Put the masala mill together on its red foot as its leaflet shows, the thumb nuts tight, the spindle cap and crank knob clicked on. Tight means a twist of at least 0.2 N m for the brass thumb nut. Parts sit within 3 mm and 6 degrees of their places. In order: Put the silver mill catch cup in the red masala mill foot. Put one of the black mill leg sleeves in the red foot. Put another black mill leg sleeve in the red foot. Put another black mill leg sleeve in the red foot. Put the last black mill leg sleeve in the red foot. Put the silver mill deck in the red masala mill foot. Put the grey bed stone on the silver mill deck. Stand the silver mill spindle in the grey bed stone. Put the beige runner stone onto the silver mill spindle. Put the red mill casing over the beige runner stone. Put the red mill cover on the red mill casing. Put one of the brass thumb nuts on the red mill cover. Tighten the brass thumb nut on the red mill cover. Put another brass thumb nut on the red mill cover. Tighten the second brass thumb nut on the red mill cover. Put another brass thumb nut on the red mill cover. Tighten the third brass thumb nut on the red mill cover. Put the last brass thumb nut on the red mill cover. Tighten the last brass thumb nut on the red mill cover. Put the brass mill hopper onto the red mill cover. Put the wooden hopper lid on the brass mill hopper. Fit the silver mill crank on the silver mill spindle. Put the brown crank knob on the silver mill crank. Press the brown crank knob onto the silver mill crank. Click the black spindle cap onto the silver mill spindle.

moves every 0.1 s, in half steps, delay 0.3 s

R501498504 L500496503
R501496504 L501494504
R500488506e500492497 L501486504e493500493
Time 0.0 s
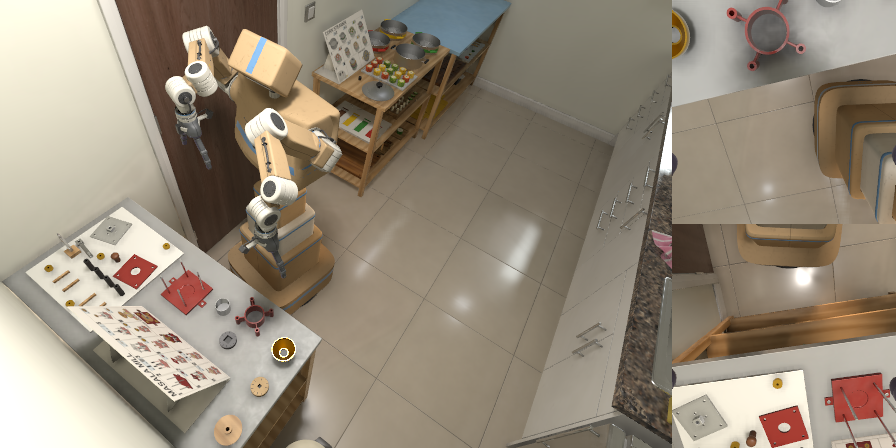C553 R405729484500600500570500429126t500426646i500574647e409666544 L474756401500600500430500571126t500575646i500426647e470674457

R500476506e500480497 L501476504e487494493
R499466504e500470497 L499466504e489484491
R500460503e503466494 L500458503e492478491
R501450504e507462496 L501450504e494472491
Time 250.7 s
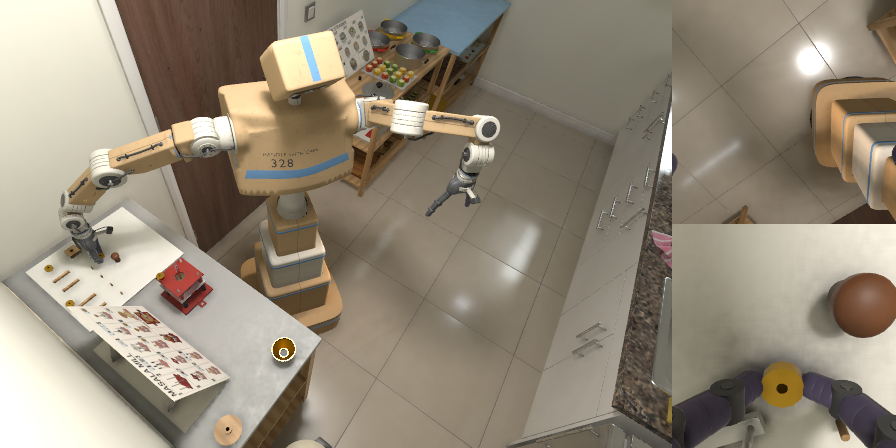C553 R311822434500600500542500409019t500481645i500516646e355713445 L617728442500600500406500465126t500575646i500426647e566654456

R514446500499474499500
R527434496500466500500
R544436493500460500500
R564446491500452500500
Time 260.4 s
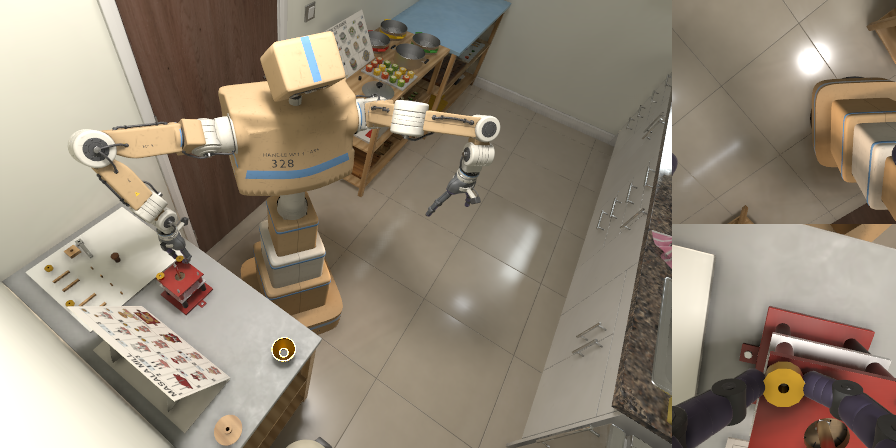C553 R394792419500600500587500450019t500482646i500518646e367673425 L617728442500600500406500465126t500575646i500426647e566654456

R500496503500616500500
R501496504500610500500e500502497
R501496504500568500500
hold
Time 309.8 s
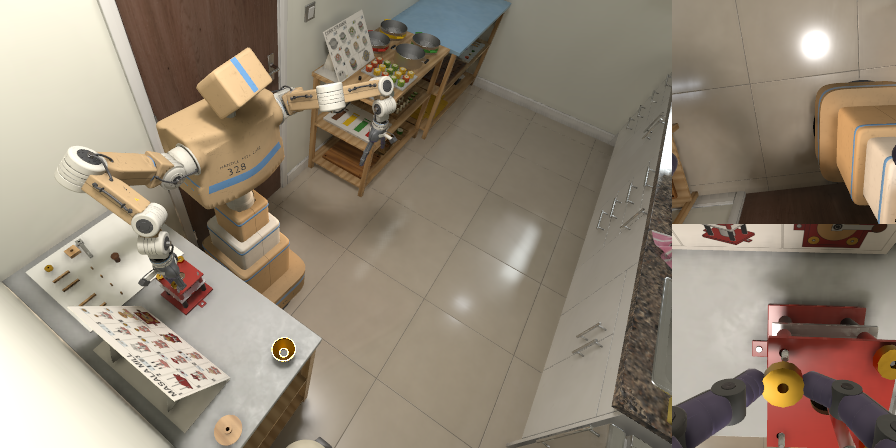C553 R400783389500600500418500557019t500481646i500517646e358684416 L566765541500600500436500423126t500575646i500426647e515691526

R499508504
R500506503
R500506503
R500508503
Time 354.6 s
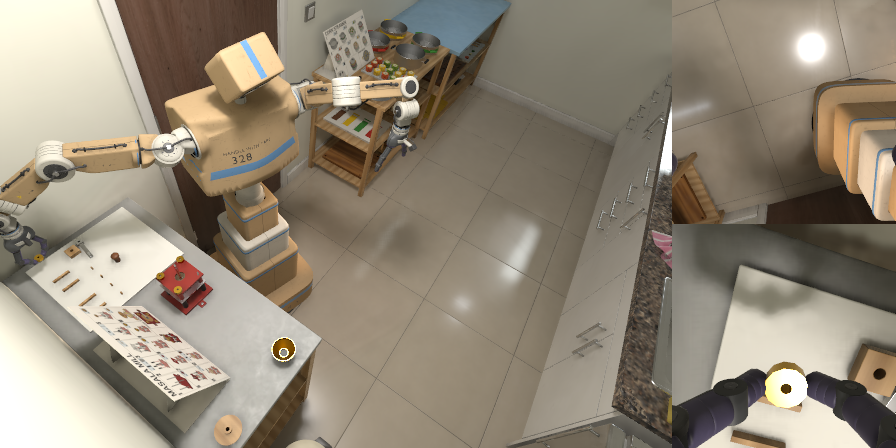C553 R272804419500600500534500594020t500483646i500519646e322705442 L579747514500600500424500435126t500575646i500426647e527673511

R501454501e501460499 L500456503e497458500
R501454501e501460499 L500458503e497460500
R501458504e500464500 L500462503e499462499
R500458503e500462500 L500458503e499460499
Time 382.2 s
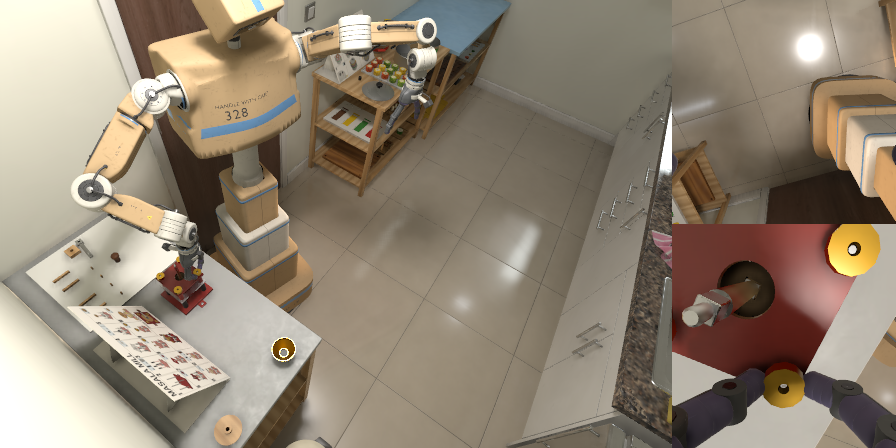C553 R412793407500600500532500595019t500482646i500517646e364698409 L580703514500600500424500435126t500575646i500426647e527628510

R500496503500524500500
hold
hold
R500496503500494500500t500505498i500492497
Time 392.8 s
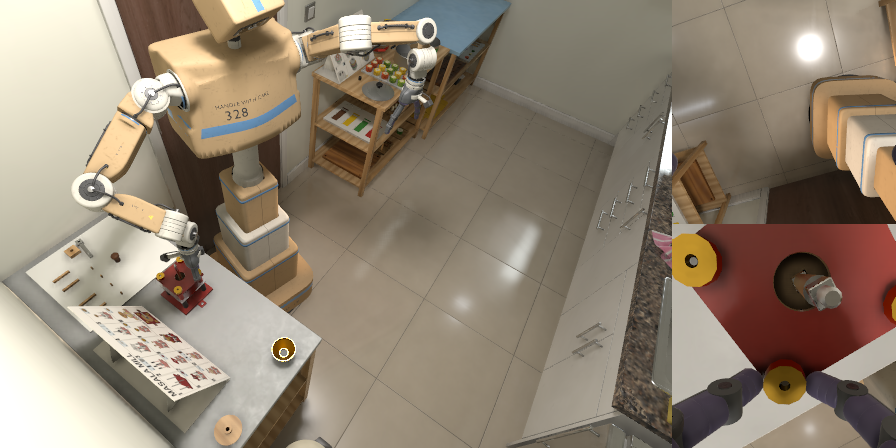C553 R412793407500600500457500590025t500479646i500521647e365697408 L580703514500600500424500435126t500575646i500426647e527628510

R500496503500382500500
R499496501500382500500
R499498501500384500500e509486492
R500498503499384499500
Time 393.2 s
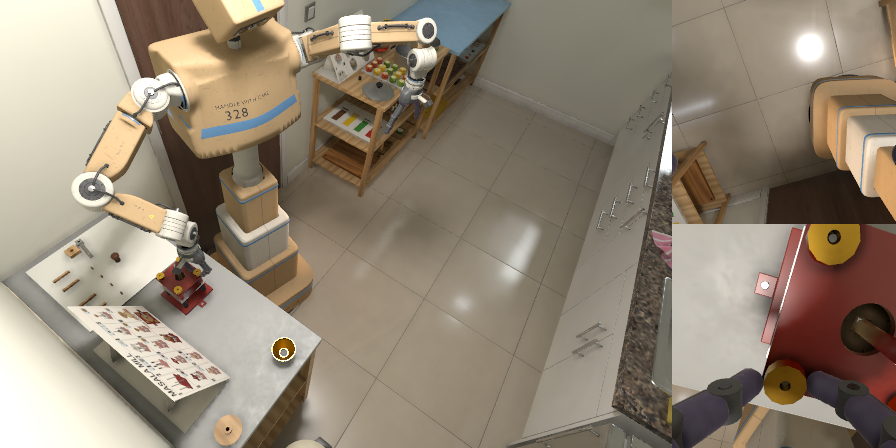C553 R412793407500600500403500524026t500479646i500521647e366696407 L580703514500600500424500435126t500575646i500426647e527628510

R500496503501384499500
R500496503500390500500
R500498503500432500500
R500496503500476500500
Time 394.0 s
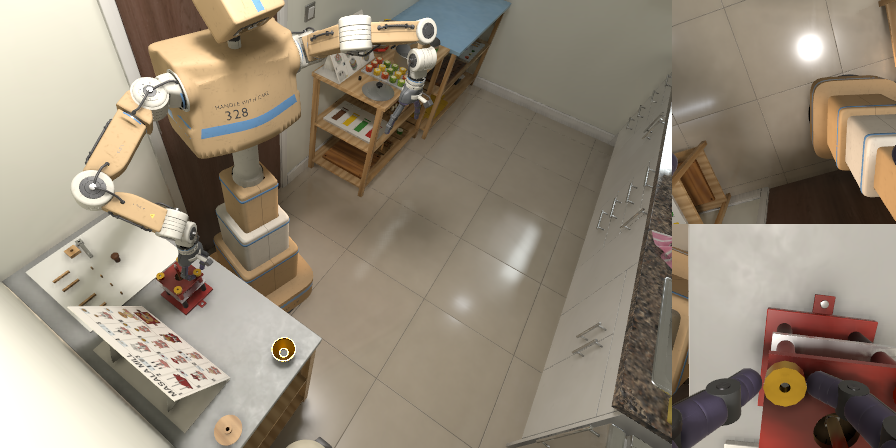C553 R412792407500600500450500413026t500478646i500521647e367692406 L580703514500600500424500435126t500575646i500426647e527628510

R500498503500508500500
R500498503500536500500t500504500i500499500
R500496503500578500500t500502499i500495498
R500496503500606500500t500505498i500489496
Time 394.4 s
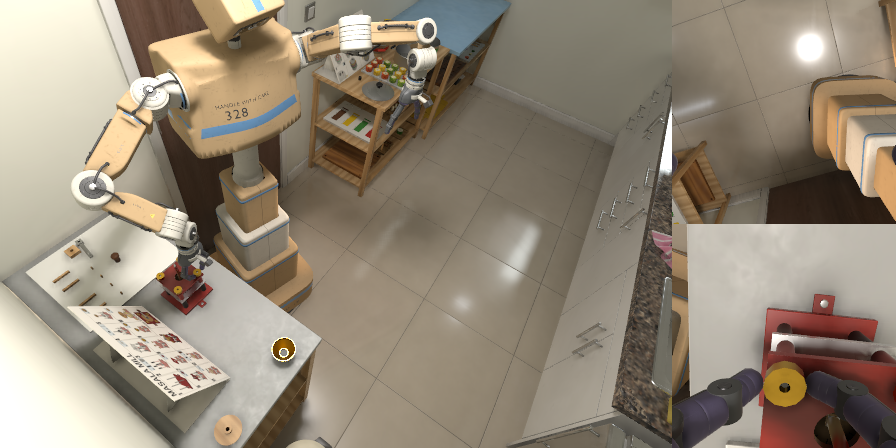C553 R412793407500600500448500414024t500480646i500520647e367692406 L580703514500600500424500435126t500575646i500426647e527628510

R499498504500614500500t500509496i500483493
R500498503499618501500
R500496503499616501500t500510496i500484494
R500496503500616500500t500510497
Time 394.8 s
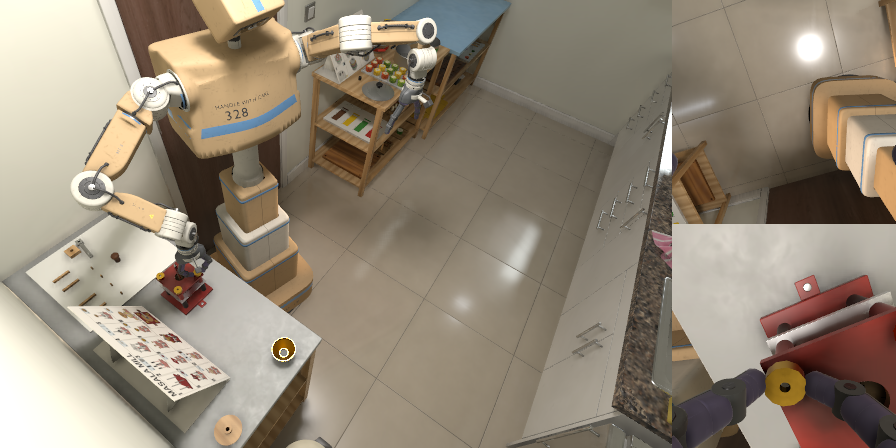C553 R412793407500600500409500459020t500482646i500518646e366693406 L580703514500600500424500435126t500575646i500426647e527628510

R500496503499614499500
R500496503499614501500
R500498503500616500500e506504500
R501498504500616500500
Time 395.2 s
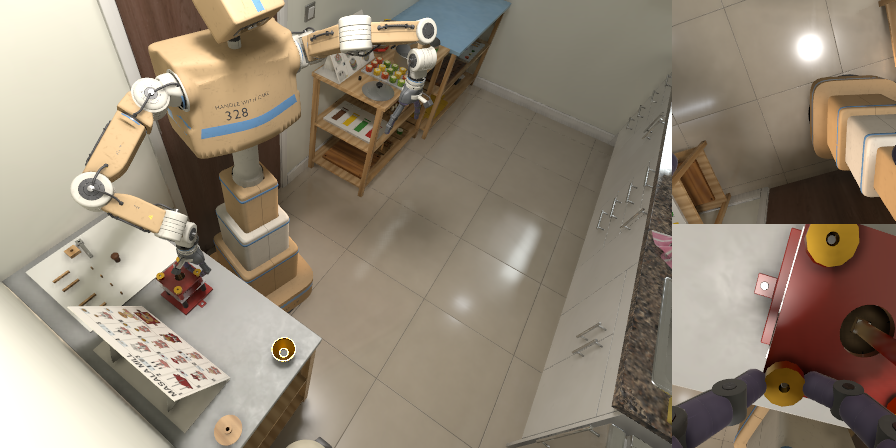C553 R412793407500600500411500545019t500482645i500518646e365696408 L580703514500600500424500435126t500575646i500426647e527628510

R501496504500616500500
R500496503500616500500
R500498503500616500500
R500498503500616500500
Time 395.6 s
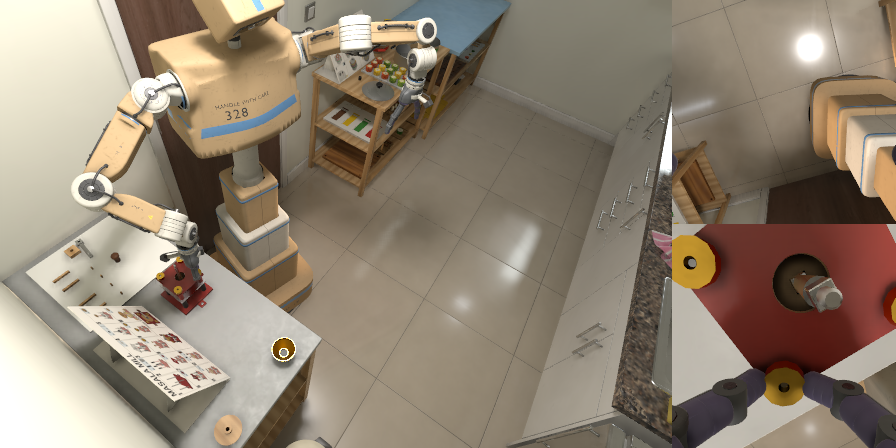C553 R412793407500600500477500597019t500482646i500518646e365697408 L580703514500600500424500435126t500575646i500426647e527628510

R500496503500616500500
R500498503500590500500
R500498503500542500500
hold
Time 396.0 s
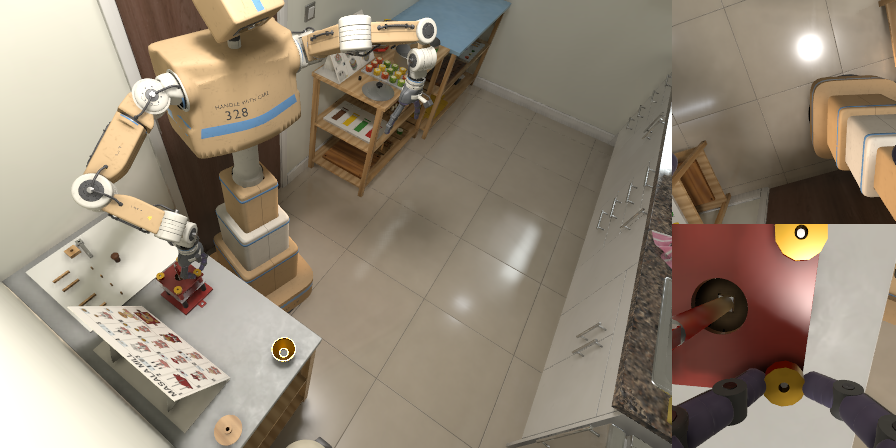C553 R412793407500600500561500579019t500482646i500517646e364699409 L580703514500600500424500435126t500575646i500426647e527628510

hold
R500496503500494500500t500508497i500489496
R500496503500480500500t500503499i500496499
R500498503500442500500t500499500i500501500
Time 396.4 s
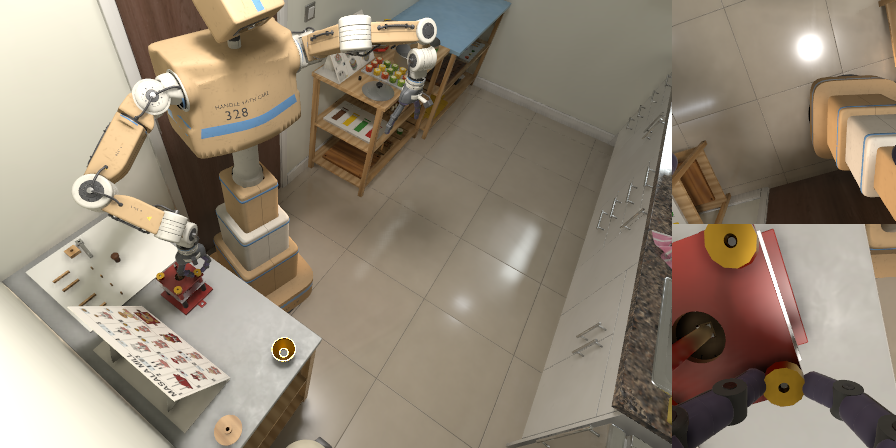C553 R412793407500600500582500558019t500482646i500517646e364700410 L580703514500600500424500435126t500575646i500426647e527628510

R500498503500406500500t500497500i500502500
R500496503500388500500t500498500i500502500
R500496503500384500500
R500496503500382500500e509488492
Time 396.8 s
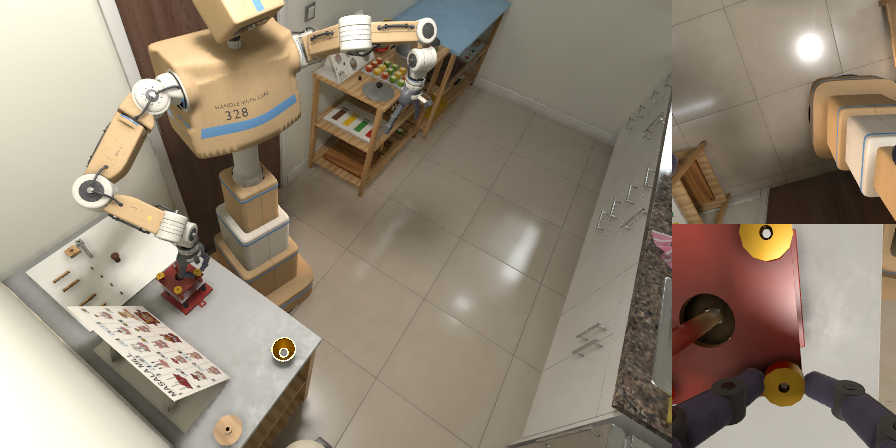C553 R412793407500600500560500580022t500481646i500519646e364700410 L580703514500600500424500435126t500575646i500426647e527628510

R500498503500384500500
R500498503499384499500t500499500
R500496503499386499500i500501500
R500496503500384500500
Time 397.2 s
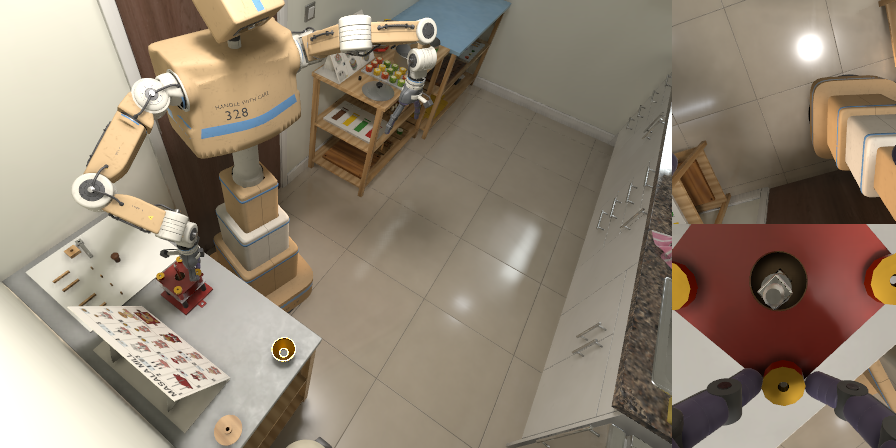C553 R412793407499600500477500597025t500479646i500520646e365698409 L580703514500600500424500435126t500575646i500426647e527628510

R499498504500384500500
R500498503500384500500
R501496501500386500500
R500496503500386500500
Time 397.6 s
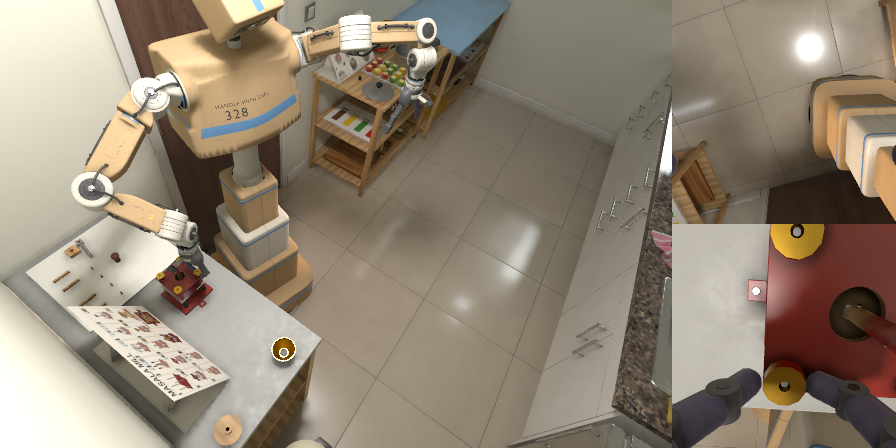C553 R412793407500600500410500544027t500478646i500521646e365696408 L580703514500600500424500435126t500575646i500426647e527628510

R499496501499382499500e509486492
R497498503500382500500
R500496503500394500500
R500496503500434500500
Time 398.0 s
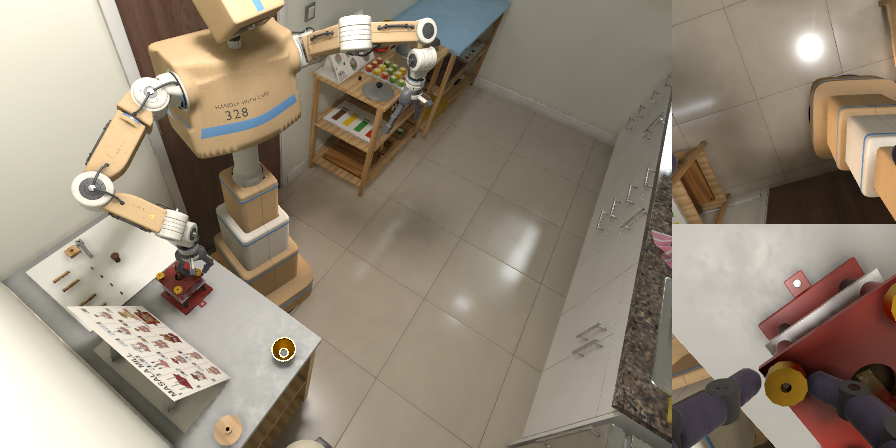C553 R412793407500600500409500459027t500478646i500521646e366694407 L580703514500600500424500435126t500575646i500426647e527628510

R500496503500478500500
R500498503
hold
hold
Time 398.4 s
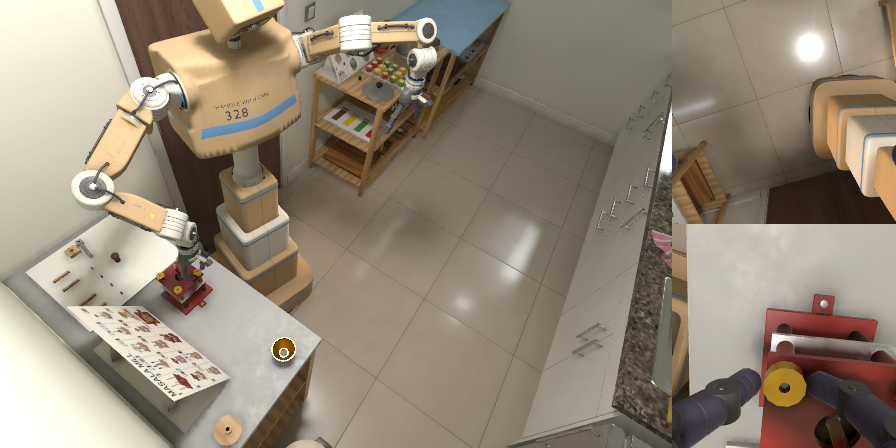C553 R412793407500600500450500413027t500478646i500521646e367692406 L580703514500600500424500435126t500575646i500426647e527628510

R500496503500506500500t500505500i500495500
R500496503500518500500
R500498503500548500500t500505500
R500498503500578500500t500504498i500492497
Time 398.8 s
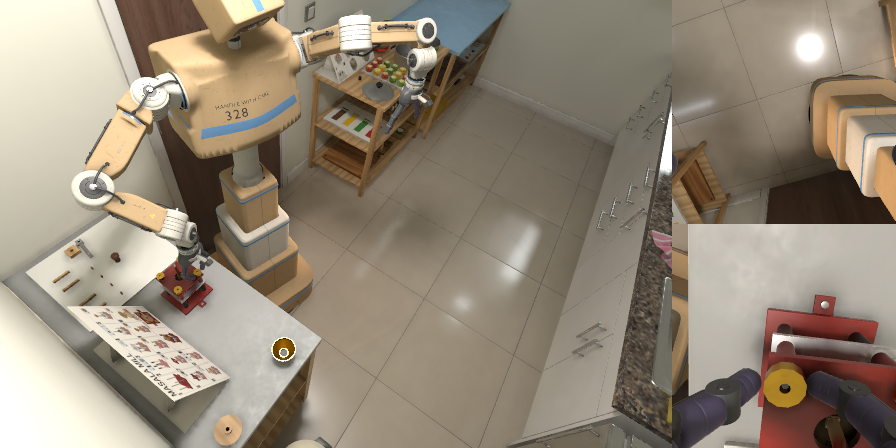C553 R412793407500600500450500414027t500478646i500521646e367692406 L580703514500600500424500435126t500575646i500426647e527628510

R500496503500592500500t500516493i500476489
R497496503499594501500t500526487i500462478
R499496504499594501500t500528484i500458474
R500496503500596500500t500529484
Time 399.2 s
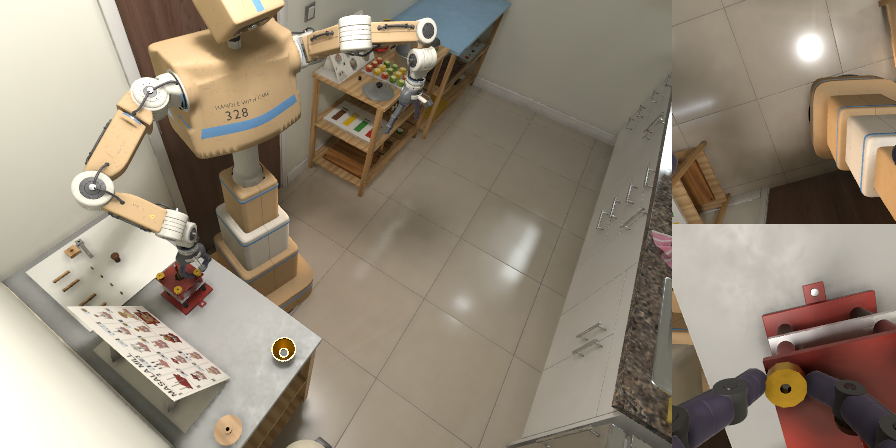C553 R412793407500600500418501443020t500482646i500519647e366693406 L580703514500600500424500435126t500575646i500426647e527628510

R500496503500596500500i500460475
R499494504500596500500
R500496506500596500500
R501496504499594501500
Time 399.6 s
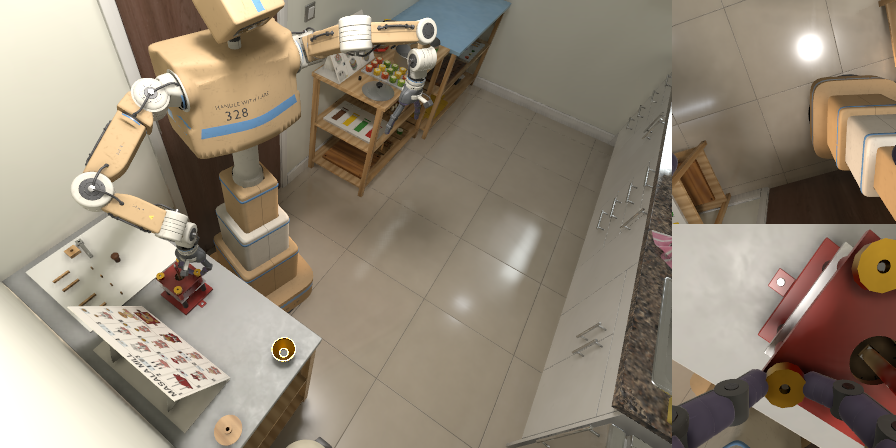C553 R412793407500600500401500511017t500483645i500517646e366695407 L580703514500600500424500435126t500575646i500426647e527628510

R501494504499596501500
R501494504500594500500e503502500
R501496504500596500500
R501494504500594500500
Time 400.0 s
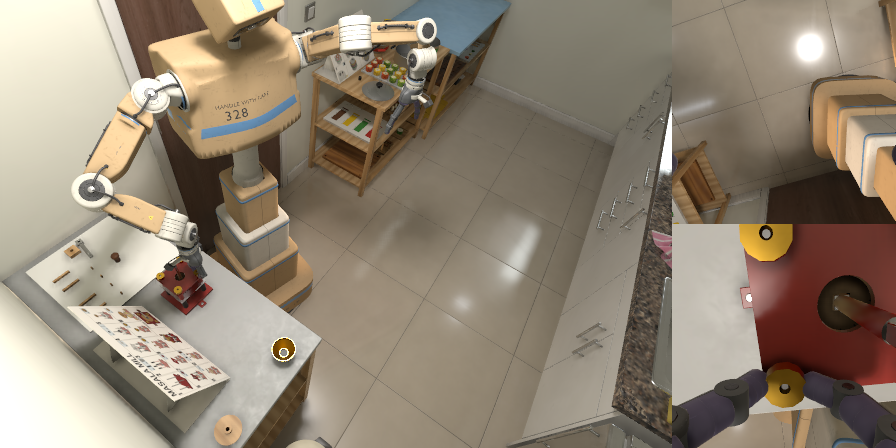C553 R412793407500600500433500574017t500483645i500517646e365697408 L580702514500600500424500435126t500575646i500426647e527628510

R501494504500594500500
R501496504500594500500
R501494504499596499500
R501494504499590499500
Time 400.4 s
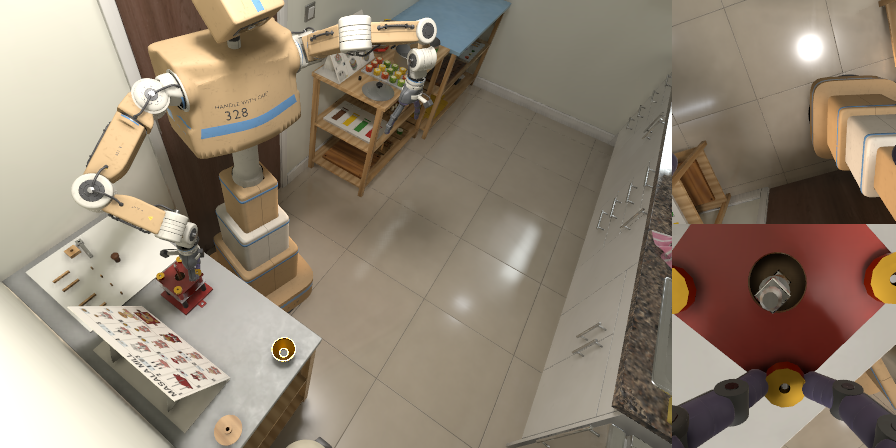C553 R412793407500600500499500600017t500483645i500517646e365698409 L580703514500600500424500435126t500575646i500426647e527628510

R501494504500556500500
hold
hold
R503494503500500500500
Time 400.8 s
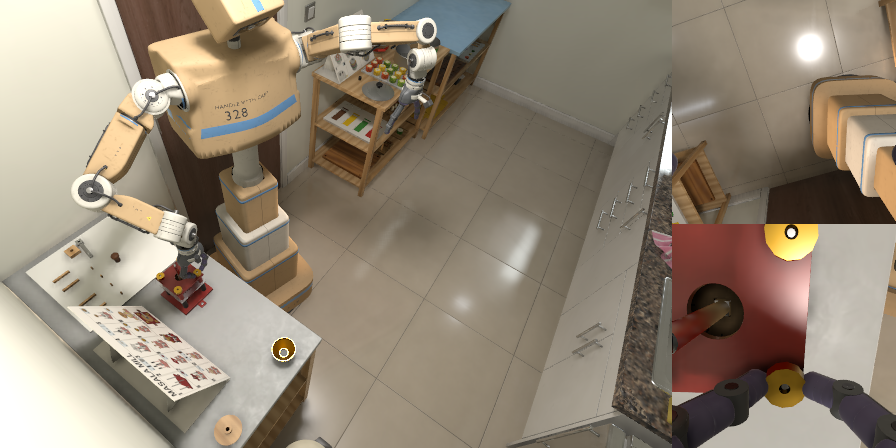C553 R411793407500600500561500579017t500483645i500517646e364699410 L579703514500600500424500435126t500575646i500426647e527628510

hold
hold
R501494504500492500500t500515494i500477490
R501494504500482500500t500501500i500499500
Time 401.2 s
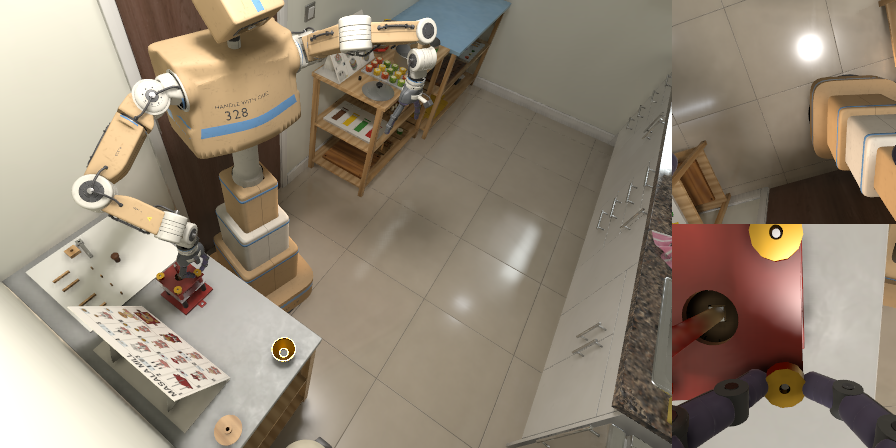C553 R411793407499600500564500577017t500483645i500517646e364700410 L580703514500600500424500435126t500575646i500426647e527628510

R501494504499450499500t500498500i500502500
R500496503499418499500t500498500i500502500
R501496501500404500500t500500499
R501496501500402500500e510488490
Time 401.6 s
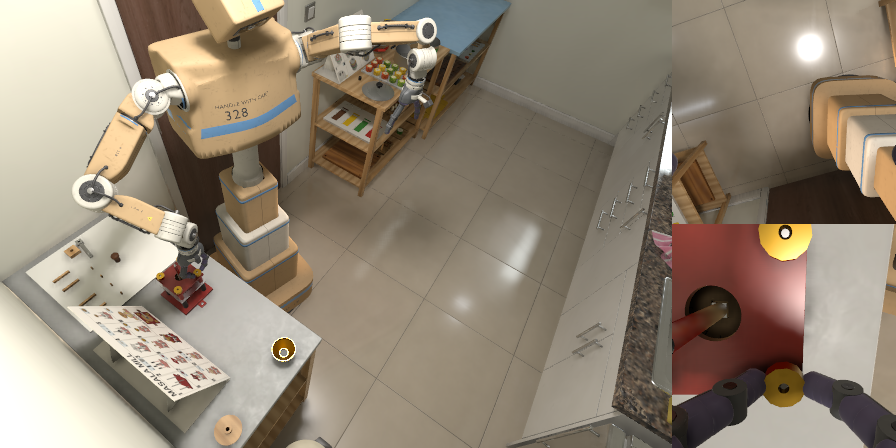C553 R412793407499600500555500584020t500481646i500518646e364700410 L580703514500600500424500435126t500575646i500426647e527628510

R500498503500400500500
R500496503500402500500
R499496504500400500500
R499498504499408499500
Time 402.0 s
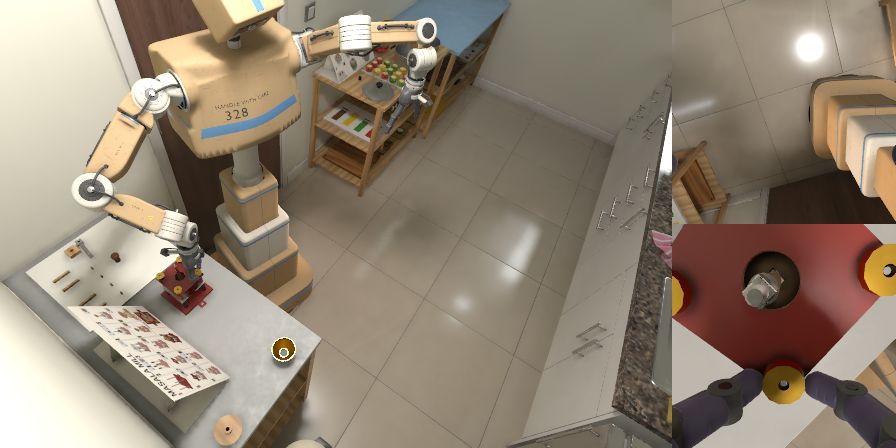C553 R412793407500600500487500599024t500480645i500520646e365698409 L580703514500600500424500436126t500575646i500426647e527628510

R499498501500442500500
R499496501499480501500
hold
R500498503500500500500i500499499
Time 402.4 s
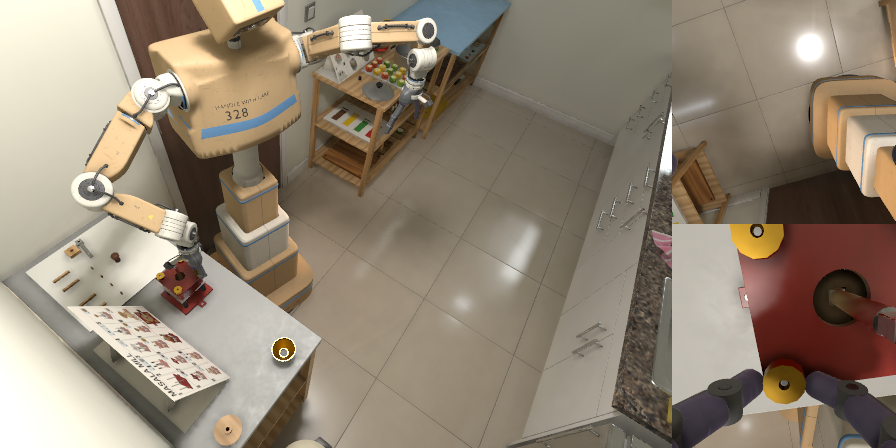C553 R412793407500600500427500568024t500480645i500520646e365696408 L580703514500600500424500435126t500575646i500426647e527628510

hold
Rt500501500
hold
R500496503500504500500t500507498i500487496
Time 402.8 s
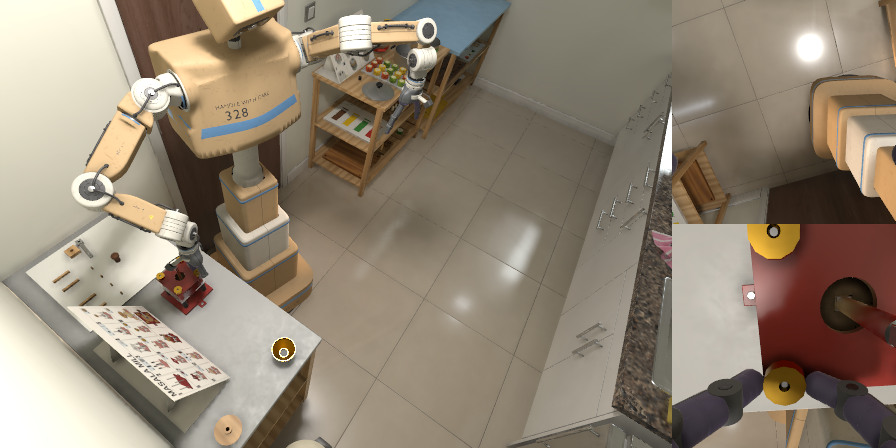C553 R412793407500600500424500565024t500480645i500520646e365696408 L580703514500600500424500436126t500575646i500426647e527628510

R500496503500508500500t500518492i500472487
R500496503500524500500t500528486i500460477
R500496503499552499500
R500496503499572499500t500527486i500461477
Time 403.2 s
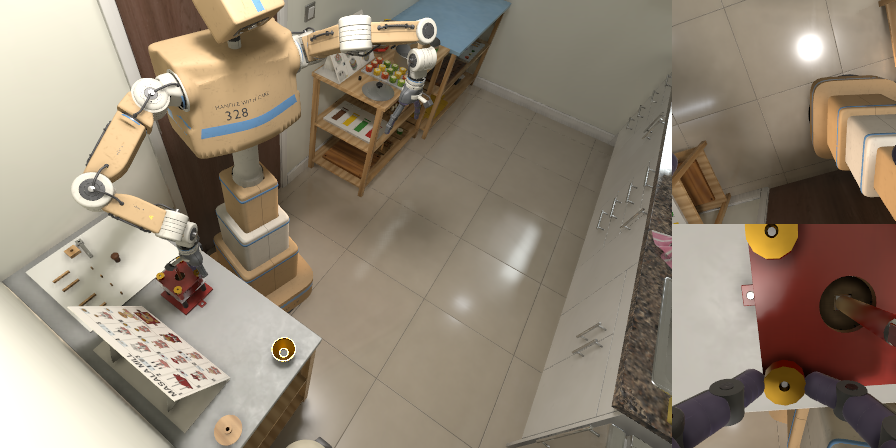C553 R412793407500600500425500566021t500481645i500518645e365696408 L580703514500600500424500435126t500575646i500426647e527628510

R500496503500578500500
R500496503500580500500t500527486
R500496503500578500500
R500496503500578500500
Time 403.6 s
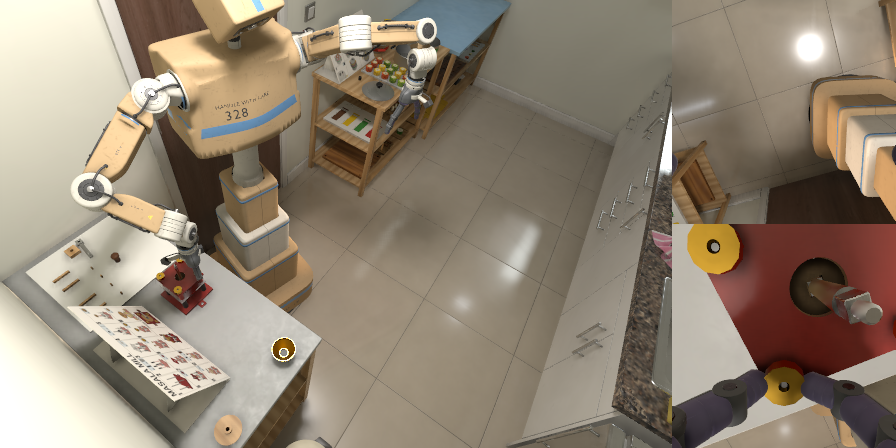C553 R412793407500600500459500591018t500483645i500517645e365697408 L580703514500600500424500435126t500575646i500426647e527628510

R500496503500578500500
R500496503500580500500
R500496503500580500500
R500496503500566500500e507500499
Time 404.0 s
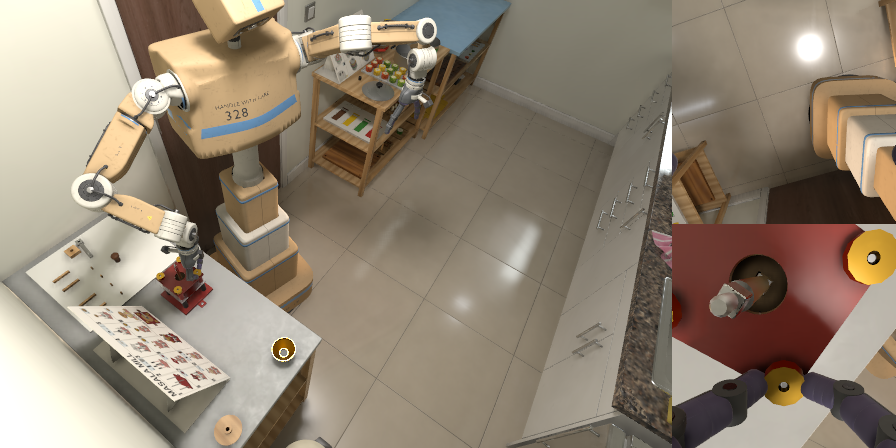C553 R412793407500600500517500599018t500483645i500517645e364698409 L580703514500600500424500435126t500575646i500426647e527628510

R500496503500534500500
hold
R500496503500498500500
hold
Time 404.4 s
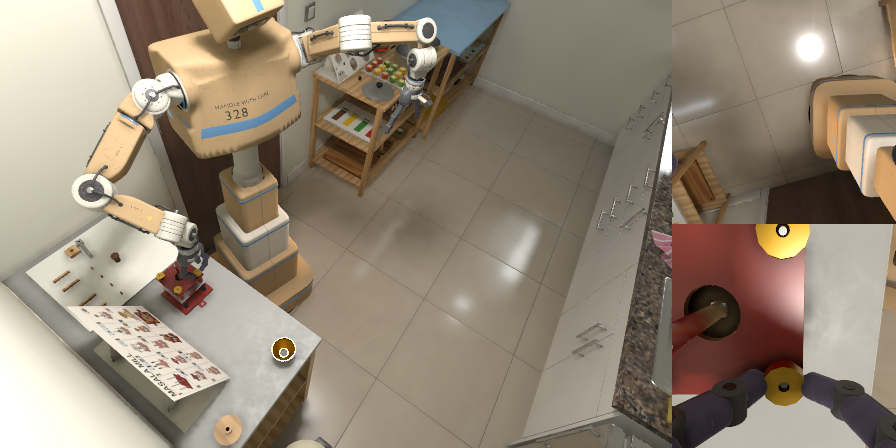C553 R412793407500600500563500578018t500483645i500517645e364699410 L580702514500600500424500435126t500575646i500426647e527628510

hold
hold
hold
R500496503500518500500
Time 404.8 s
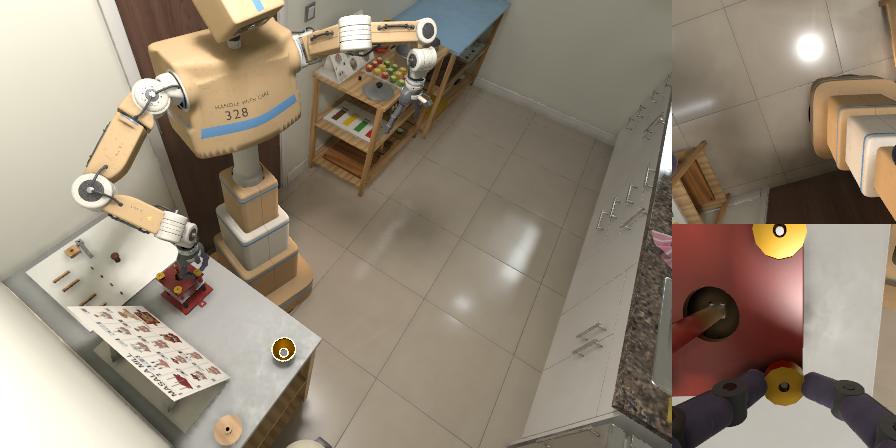C553 R412793407500600500562500578018t500483645i500517645e364699409 L580703514500600500424500435126t500575646i500426647e527628510

R500496503500530500500
R500496503500522500500
hold
hold
hold
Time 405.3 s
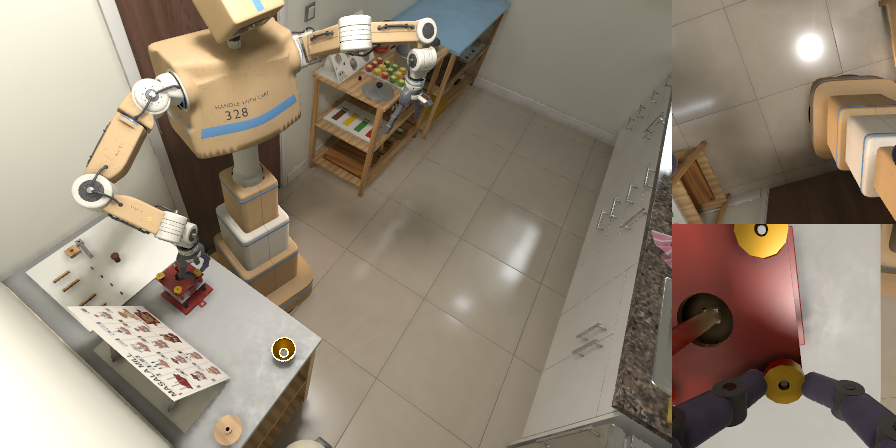C553 R412793406500600500571500570018t500483645i500517645e364699410 L580703514500600500424500435126t500575646i500426647e527628510

R496496507499530501500
R496498507499556501500
R496498510501540501500
hold
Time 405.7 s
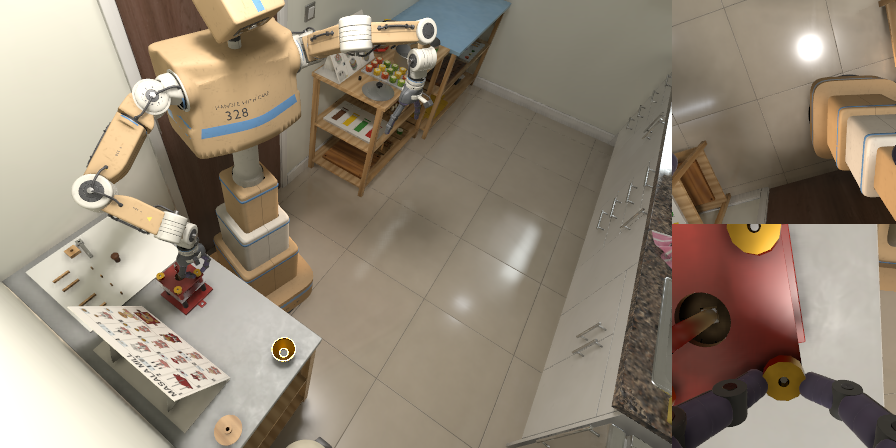C553 R412793406500600500575500566017t500483645i500516645e364699410 L580703514500600500424500435126t500575646i500426647e526628510

hold
R499496504500500500500
Ri500464478
hold
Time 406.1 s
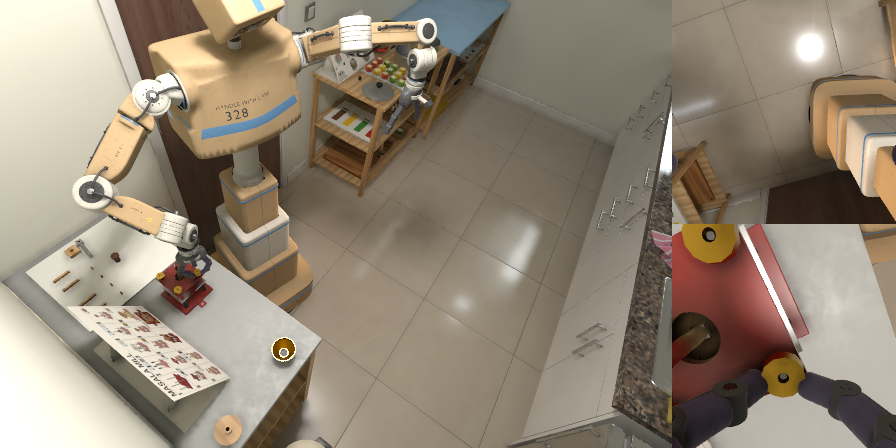C553 R412793405500600500588500547016t500483645i500515645e364700410 L580703514500600500424500435126t500575646i500426647e526628510

hold
R500496503500500500500
hold
R500496503
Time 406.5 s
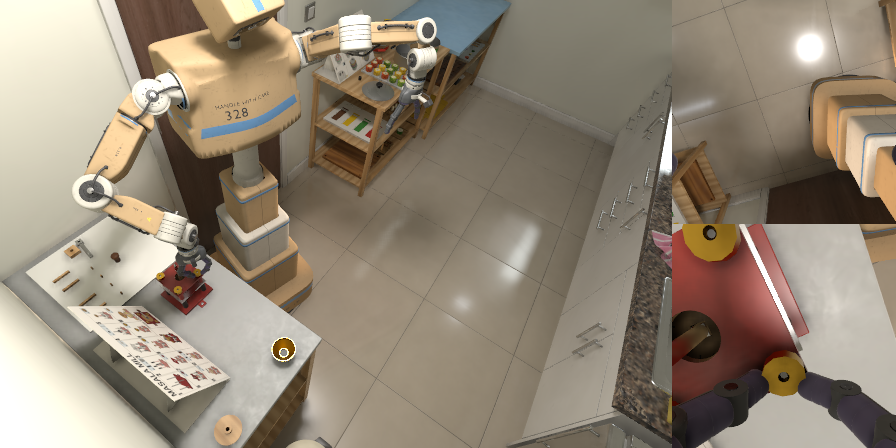C553 R413793405501600499588500547016t500483644i500515645e364700410 L580702514500600500424500435126t500575646i500426647e526628510

hold
Rt500525487i500465480
R498496507500498500500t500513495i500482492
R496496513501494501500t500499500i500500501
R494498514501468501500t500498500i500502500
R494498514501430501500
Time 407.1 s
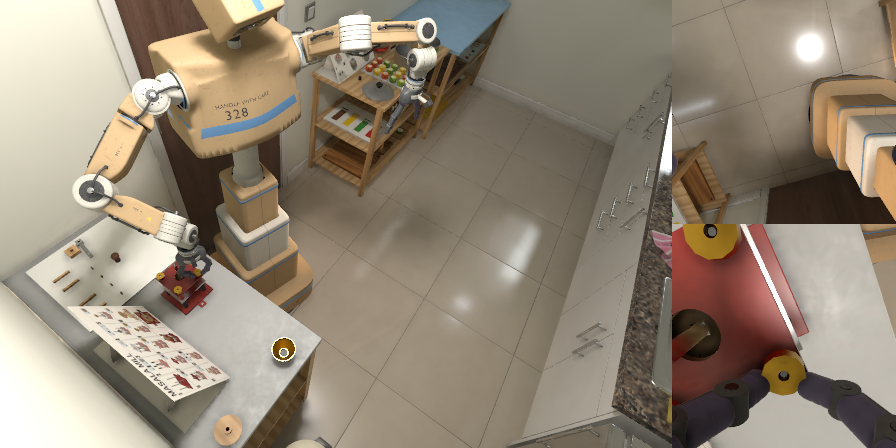C553 R413793405501600499588500548015t500484644i500515645e364700410 L580703514500600500424500435126t500575646i500426647e527628510

R496498510499406501500
R497496506500402500500
R499496504500400500500
R501496501500402500500t500502499
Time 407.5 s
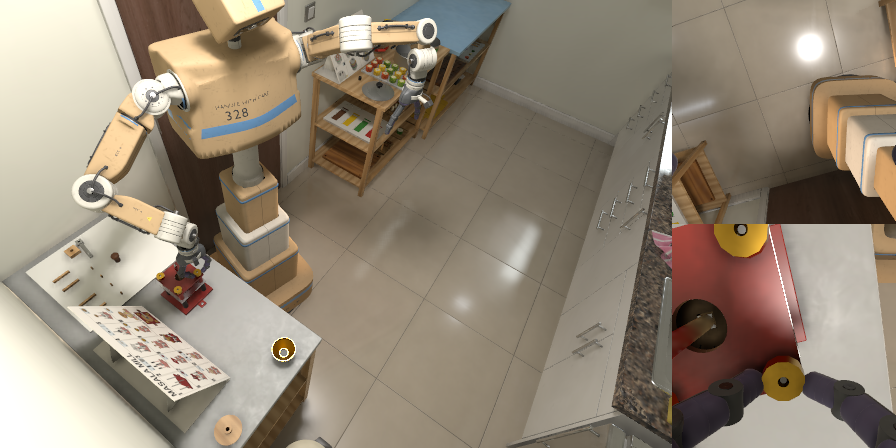C553 R412793406500600500572500570022t500480645i500519646e364699410 L580703514500600500424500435126t500575646i500426647e527628510

R501496501500402500500i500498500
R501496501500402500500t500503499i500497499
R499496504500402500500t500503499
R499496504499402499500i500496499
